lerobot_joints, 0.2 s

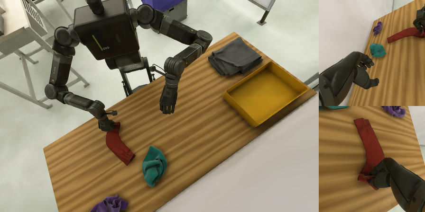R joints 45 38 -67 104 39 -87 78, 417 -159 843, -32 11 -94, 89 -31 -34, 0, tips 16 38 125, 21 52 126, 4 49 126, -13 47 122, -28 49 109. L joints 53 56 -41 114 68 -77 14, 464 228 1068, 0 0 -100, -85 53 0, 45, tips 15 -17 125, 21 -77 125, 4 -77 125, -13 -76 121, -27 -79 109. Torso joints 374. Base. Camera 793 225 1786, -42 -5 -91, 18 97 -14
{"right_j1.pos": 45.3, "right_j2.pos": 38.3, "right_j3.pos": -67.2, "right_j4.pos": 103.6, "right_j5.pos": 38.6, "right_j6.pos": -86.6, "right_j7.pos": 77.6, "right_grip.pos": 0, "right_thumb_x.pos": 15.5, "right_thumb_y.pos": 38.4, "right_thumb_z.pos": 125.3, "right_index_x.pos": 21.4, "right_index_y.pos": 52.3, "right_index_z.pos": 126.2, "right_middle_x.pos": 3.9, "right_middle_y.pos": 49.1, "right_middle_z.pos": 126.1, "right_ring_x.pos": -12.8, "right_ring_y.pos": 47.4, "right_ring_z.pos": 121.7, "right_little_x.pos": -28.0, "right_little_y.pos": 48.8, "right_little_z.pos": 109.5, "left_j1.pos": 53.3, "left_j2.pos": 55.8, "left_j3.pos": -41.3, "left_j4.pos": 113.8, "left_j5.pos": 68.3, "left_j6.pos": -76.8, "left_j7.pos": 14.0, "left_grip.pos": 47, "left_thumb_x.pos": 15.1, "left_thumb_y.pos": -16.7, "left_thumb_z.pos": 124.5, "left_index_x.pos": 20.9, "left_index_y.pos": -76.6, "left_index_z.pos": 125.5, "left_middle_x.pos": 4.4, "left_middle_y.pos": -76.5, "left_middle_z.pos": 124.9, "left_ring_x.pos": -12.6, "left_ring_y.pos": -76.5, "left_ring_z.pos": 121.5, "left_little_x.pos": -27.4, "left_little_y.pos": -78.7, "left_little_z.pos": 109.3, "t1.pos": 374.4, "forward.pos": 0.0, "left.pos": 0.0, "turn_left.pos": 0.0}

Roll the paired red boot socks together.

{"right_j1.pos": 46.9, "right_j2.pos": 36.8, "right_j3.pos": -65.1, "right_j4.pos": 97.3, "right_j5.pos": 47.1, "right_j6.pos": -87.3, "right_j7.pos": 72.0, "right_grip.pos": 1, "right_thumb_x.pos": 16.4, "right_thumb_y.pos": 56.2, "right_thumb_z.pos": 118.5, "right_index_x.pos": 20.2, "right_index_y.pos": 41.4, "right_index_z.pos": 121.5, "right_middle_x.pos": 4.6, "right_middle_y.pos": 43.1, "right_middle_z.pos": 123.0, "right_ring_x.pos": -12.8, "right_ring_y.pos": 47.6, "right_ring_z.pos": 121.8, "right_little_x.pos": -27.7, "right_little_y.pos": 49.6, "right_little_z.pos": 109.4, "left_j1.pos": 53.3, "left_j2.pos": 55.8, "left_j3.pos": -41.3, "left_j4.pos": 113.8, "left_j5.pos": 68.4, "left_j6.pos": -76.8, "left_j7.pos": 14.0, "left_grip.pos": 46, "left_thumb_x.pos": 15.2, "left_thumb_y.pos": -16.5, "left_thumb_z.pos": 124.1, "left_index_x.pos": 20.9, "left_index_y.pos": -75.9, "left_index_z.pos": 125.4, "left_middle_x.pos": 4.6, "left_middle_y.pos": -77.3, "left_middle_z.pos": 125.3, "left_ring_x.pos": -12.8, "left_ring_y.pos": -76.9, "left_ring_z.pos": 121.7, "left_little_x.pos": -27.7, "left_little_y.pos": -78.7, "left_little_z.pos": 109.8, "t1.pos": 374.4, "forward.pos": 0.0, "left.pos": 0.1, "turn_left.pos": 0.0}
